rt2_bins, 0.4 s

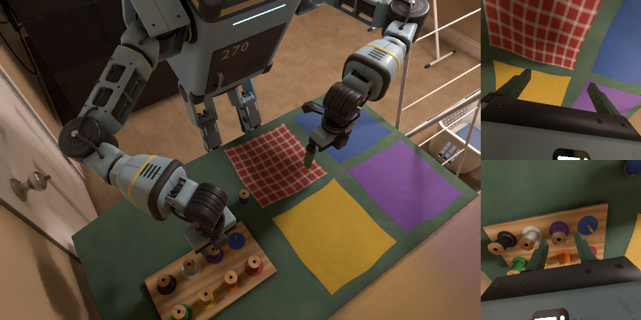R 500 -384 881, 1 0 -100, -3 100 0, 51. L 465 11 923, 0 0 -100, 0 100 0, 110. Base. Camera 771 -491 1645, -48 33 -81, 57 82 0

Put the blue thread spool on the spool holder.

0 102 172 132 130 128 128 130 128 128 128 128 128 128 0 128 128 128
